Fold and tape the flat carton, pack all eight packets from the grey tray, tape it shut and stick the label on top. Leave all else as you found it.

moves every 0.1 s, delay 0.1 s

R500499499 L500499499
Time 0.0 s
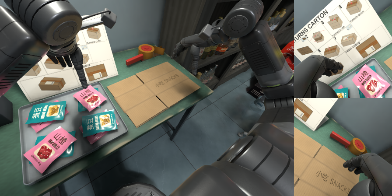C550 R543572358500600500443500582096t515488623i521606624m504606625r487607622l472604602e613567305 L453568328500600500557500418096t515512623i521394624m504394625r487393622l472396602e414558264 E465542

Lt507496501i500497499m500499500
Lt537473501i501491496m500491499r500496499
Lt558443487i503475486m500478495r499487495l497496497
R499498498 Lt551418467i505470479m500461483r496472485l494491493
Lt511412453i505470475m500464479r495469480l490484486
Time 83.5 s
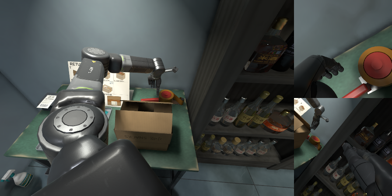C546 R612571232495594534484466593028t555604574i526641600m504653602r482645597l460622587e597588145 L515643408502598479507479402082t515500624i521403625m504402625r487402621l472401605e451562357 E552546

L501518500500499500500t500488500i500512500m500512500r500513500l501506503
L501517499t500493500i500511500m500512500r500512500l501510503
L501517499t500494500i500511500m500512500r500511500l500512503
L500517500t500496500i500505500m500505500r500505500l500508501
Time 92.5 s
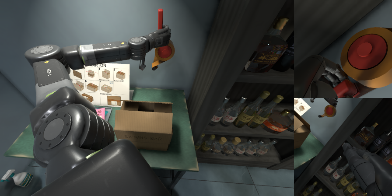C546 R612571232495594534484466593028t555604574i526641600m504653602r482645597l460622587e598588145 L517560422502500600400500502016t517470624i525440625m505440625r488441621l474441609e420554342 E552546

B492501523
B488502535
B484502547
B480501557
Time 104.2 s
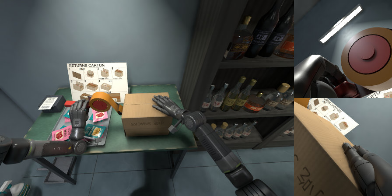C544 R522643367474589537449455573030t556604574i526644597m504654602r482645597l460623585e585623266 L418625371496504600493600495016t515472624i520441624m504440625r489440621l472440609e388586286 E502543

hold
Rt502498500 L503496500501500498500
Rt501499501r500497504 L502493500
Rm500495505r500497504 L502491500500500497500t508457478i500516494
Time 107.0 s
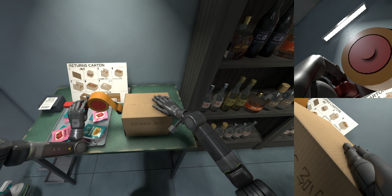C544 R522643367474589537449455573029t555604574i527643597m504653602r483645597l460623585e585623266 L416626371496503600497600497016t516472624i522441625m504440625r488440621l473441609e388588285 E502543

Rm500496504
Rt500500501
Rt499500501i499497503 L502498500
Rt497500501 L504498500
L505498500
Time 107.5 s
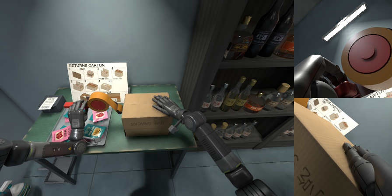C544 R522643367474589537449455573029t554604574i526643597m504653602r482645597l460623585e585623266 L416626371496503600497600497016t516472624i522441625m504440625r488440621l473441609e388588285 E502543

Rt497500501m501495505 L506498500
Rt496501501 L506498500
Rt497501501i500497503 L506498500
Rt497501501m501495506 L505498500
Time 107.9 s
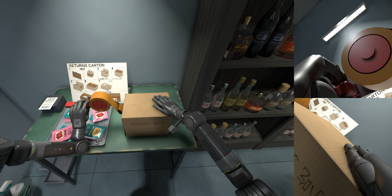C544 R522643367474589537449455573028t551605574i526643597m504653602r482645597l460623585e585623266 L418626371496503600497600497016t516472624i522441625m504440625r488440621l473441609e389589285 E502543

Rt498500500i501497504m501496505 L505498500e502498504
Rt500499500m501495506 L506498500
Rt501499500 L507498500
R501500500500500500500m501495505 L501499500
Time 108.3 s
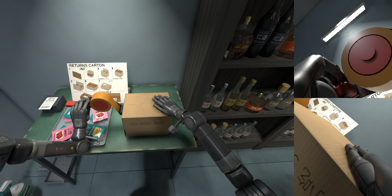C544 R522643367474589537449455573028t550605574i527643597m504653602r482645597l460623585e586623266 L419625371496503600497600497016t515472624i522442625m504440625r487439621l472440609e390588286 E502543

Rt501500501i501498503
hold
Ri500497503r500501499
Rt500499501i500495505 Lt508456477r501507497l500504499
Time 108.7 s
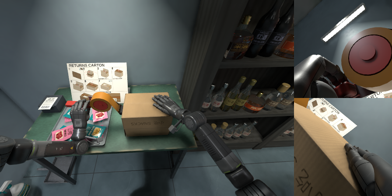C544 R522642368473588538449453572027t551606574i527643598m505651604r482643599l460623585e585623265 L419625371496503600497600497016t515472624i522442625m504440625r487439621l472440609e389588286 E502543

Ri500496504m500498503
Rt502498501i500499501r500501499
Ri500499501m500499501 L502498499
Rt502499501i500499500m500498502 L503498499
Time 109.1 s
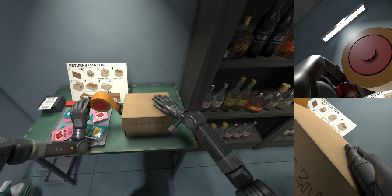C544 R522642368473588538449453572027t551605574i527643598m505652604r482645598l460623585e585623265 L419626371496503600497600497016t515472624i522442625m504440625r488440621l472440609e389588286 E502543

Rt501499501i500499500m500498501
Rt500500501m500499501
Ri500498502m500499501 L503498499
Ri500499502
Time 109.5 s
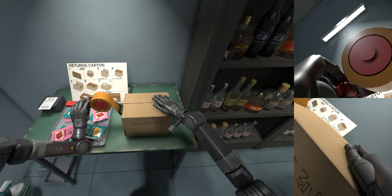C544 R522642368473588538449453572028t551605574i527644596m505653603r482645597l460623585e586623265 L419626371496503600497600497016t515472624i522442625m504440625r488440621l472440609e389588286 E502543

Rt500499501i500499502m500499501 L503495499500501498500r501506498
Rt500499501i500497503 L503492499500501497500
Ri500497503 L502489499500500497500
Rt499500502 L502488499499500496500
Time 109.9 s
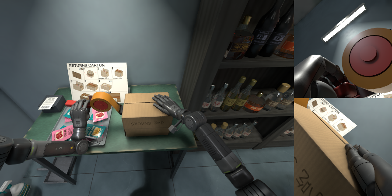C544 R522642368473588538450453573028t550605574i527644596m504653602r482645597l460623585e585623265 L419624371497503600498600496016t514472624i522442625m504440625r488439621l472439609e388587286 E502543

Ri500497504 L502488499
L503489499500500497500
L503489499500500497500
Rt503498501i501496504 L502489499500500496500
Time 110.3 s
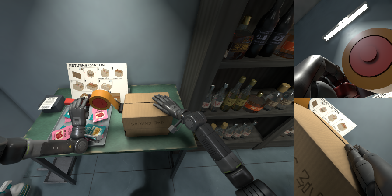C544 R522642368473588538450453573028t550606575i526644596m504653602r482645597l460623585e586623265 L419621371496504600500600496016t514472624i522442625m504440625r488439621l472439609e387585285 E502543

Rt504498500 L502488499500500496500
Ri501496504 L503489499500500496500
Ri501496505 L503491500
Rt504498501
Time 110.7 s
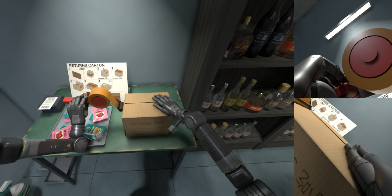C544 R522642368473588538450453573028t551605574i527644596m504653602r482645597l460623585e586623265 L419617370496505600503600495016t514472624i522442625m504440625r488439621l472439609e385583284 E502543

Rm500499501 Lt511455476i498513494r500506498
Rt503498501
Rm500500501
R501505498t501499501
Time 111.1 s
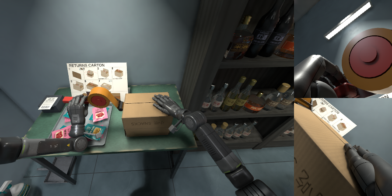C544 R522642368473588538450453573029t552605574i527644597m504653602r482645597l460623585e586623265 L419617371496505600503600495016t514472624i520442624m504440625r488439621l472439609e385583284 E502543

R501508498t502499501
R501509498i500496504m500499500
Rt500499501m500497503 L503498499
Rt499500501i500496504m500498502
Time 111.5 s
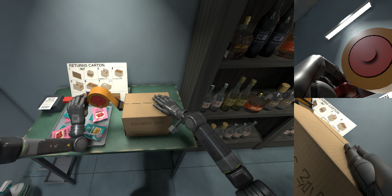C544 R522642368473588539450453572029t552605574i527643597m504653602r482645597l460623585e586623265 L419617371496505600504600495016t515472624i520441624m504440625r488439621l472440609e385583284 E502543

R501507498m500500499
Li499517494r500505498
L500497499500500500500
Rm500499501 L501493500501500507500
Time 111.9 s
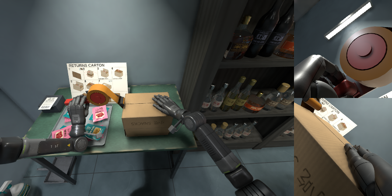C544 R522642368473588538450453572028t551605574i526643597m504653601r482645597l460623585e585623265 L420617371496505600504600495016t518470624i520439625m504440625r488441621l472442608e385583284 E502543

Rm500500501 L503489500502501514500
L505486500502501517500t505459477i501519492
Rm500499501 L505485500501501518500
Rm500500501 L506485500501501517500
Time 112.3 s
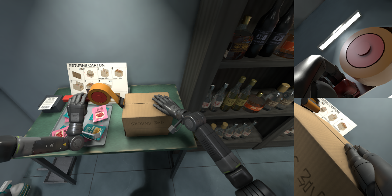C544 R522642368473588538450453573028t551605574i526643597m504654602r482645597l460623585e585623265 L421613371496502600485599498015t518470623i520439625m504440625r488441621l472442608e383580284 E502543

L507485500501501517500e493483499
L510485500500501516500
Rm500501499 L511485500499501516500t503459478i499521492m501511495l500501500
Rm500499500 L512486500499500516500
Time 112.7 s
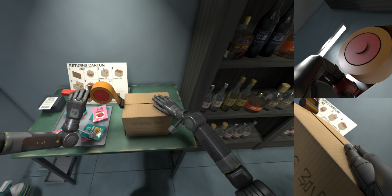C544 R522643368473588538450453573029t551605575i526643597m504654602r482645597l460623585e585623265 L424607371497501600458591498015t520468623i520437626m504440625r488442620l472443608e379572282 E502543

L511485500500500516500
Ri501497504m500500499 L511485500500500517500t500461479i502523491
Rm500500501 L512486500499501517500
Rm500500501 L513486500499501517500
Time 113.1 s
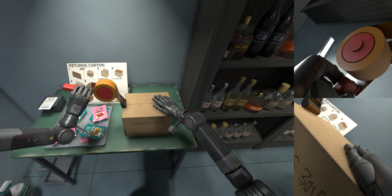C544 R522643368473589538449454573029t551605575i526643597m504654601r482645597l460623585e585623265 L428601371497501600438579497014t522466623i522435626m505440625r488443620l473444608e376566279 E502543

Ri502498503m500499501 L515487500499501518500t497463479i498526489r500501500
Ri502497504 L516488501500500517500
Ri502496504 L517489501500500515500t494464480i499527489e498488499
Ri501494506 L520491501499500511500e501492503
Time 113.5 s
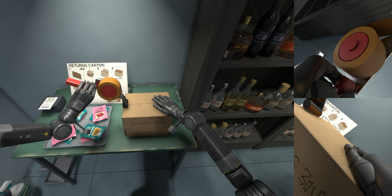C544 R522643368473588538450453573028t551605575i527643598m504653603r482645597l460623585e585623266 L433597371497501600423564497013t522465622i515435626m504440625r488444620l473444608e374563277 E502543

Ri501498502m500501498 L522493501499500507500t494465481m501512494r500502500e503495506
Rt500500499i501499500m500501497 L525495500500501504500e506499510
Rm500501497 L526496500500501503500
Ri501499500m500501496 L527497501t493465481i505528489r500502500
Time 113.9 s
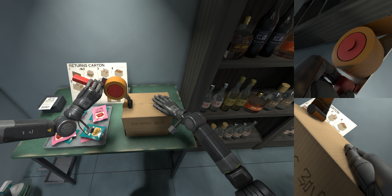C544 R522642368473588539450453572027t550605574i527642599m504652604r482645597l460623585e585623265 L443595372497501600417556497013t522465622i515435626m504440625r488445620l473444608e376561281 E502543

Ri501499499 L527497501500500502500
Rt501500500i501499499m500501497 L527497500500500502500t491465481r500502499
Ri500499499m500501500 L527497500500500502500
Ri500499498m500498503 L526498501500500502500t490465481i504528488r500503499e512501515
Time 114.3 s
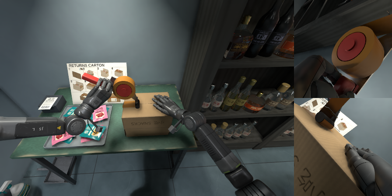C544 R522643368473588538450453572028t550605574i527642598m504654600r482645597l460623585e585623265 L452594372497501600416555497013t521465622i516435626m504440625r488446620l473444608e379562285 E502543

Ri500500497m500499502 L525498500499500502500e513501515
Ri500497500 L517498500499500502500e508500509
Ri500499498m500499501 Lt489465481i500528489r501503499e503501503
Ri500501497m500500501 Li499525490
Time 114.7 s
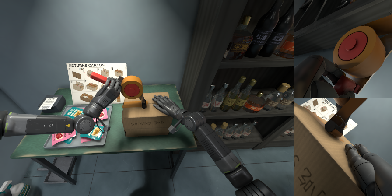C544 R522643368473589538449454573027t550606574i527642596m504654601r482645597l460623585e585623266 L460593372497501600416554497014t523466622i522434626m505440625r487446620l473444608e383562290 E502543

Ri500501499
Ri500501501m500499501 Li494524491m500510496
R502499496497500497500t501499501i500500503m500498502r500499501 Li497528488m500510495
R504488490492500494500i500499504m500498502 L500500500500500502500
